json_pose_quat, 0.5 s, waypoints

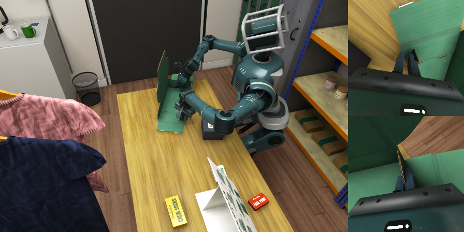R 521 -77 821, 58 0 -81, 0 -100 0, 2. L 412 224 834, 7 -18 -98, 87 -47 15, 13. Base. Camera 274 1269 1884, 13 -70 -70, -99 -17 -2
{"right": {"position": [0.521, -0.077, 0.821], "rotation": [0.000, 0.952, 0.000, 0.307], "gripper": 0.002}, "left": {"position": [0.412, 0.224, 0.834], "rotation": [0.096, 0.858, 0.504, -0.015], "gripper": 0.013}, "base": [0.000, 0.000, 0.000]}

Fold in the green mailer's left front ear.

{"right": {"position": [0.521, -0.077, 0.815], "rotation": [0.001, 0.951, 0.002, 0.309], "gripper": 0.000}, "left": {"position": [0.443, 0.204, 0.834], "rotation": [0.082, 0.937, 0.340, -0.003]}}
